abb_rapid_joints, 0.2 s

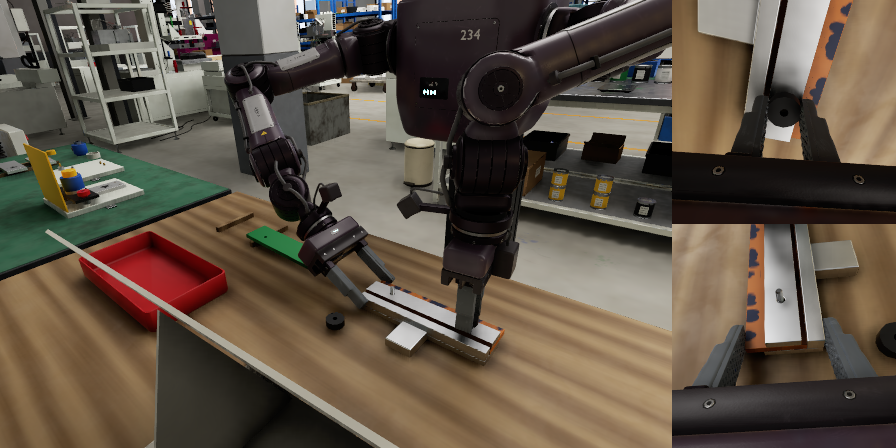R joints 75 40 -103 98 -22 17 -121, 469 52 870, 0 83 -55, 100 -1 0, 63. L joints 112 42 -124 106 -67 10 -112, 469 208 893, 0 -1 -100, -99 -12 0, 25. Torso joints 701. Base. Camera 894 366 1240, -67 -60 -43, -65 76 -5
T_ROB_R: MoveAbsJ [75.5,39.8,-102.6,98.3,-22.1,17.4,-121.0], vmax, fine, tool0;
T_ROB_R: g_MoveTo 63.2;
T_ROB_L: MoveAbsJ [112.4,42.3,-124.2,106.3,-67.2,10.5,-111.8], vmax, fine, tool0;
T_ROB_L: g_MoveTo 25.5;
Set_torso [701.2];
Set_base [0.0,0.0,0.0];

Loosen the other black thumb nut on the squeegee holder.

T_ROB_R: MoveAbsJ [75.5,39.8,-102.6,98.3,-22.1,17.5,-121.0], vmax, fine, tool0;
T_ROB_R: g_MoveTo 48.0;
T_ROB_L: MoveAbsJ [109.5,43.4,-120.3,105.6,-70.0,9.0,-86.4], vmax, fine, tool0;
T_ROB_L: g_MoveTo 12.1;
Set_base [0.1,0.0,0.0];
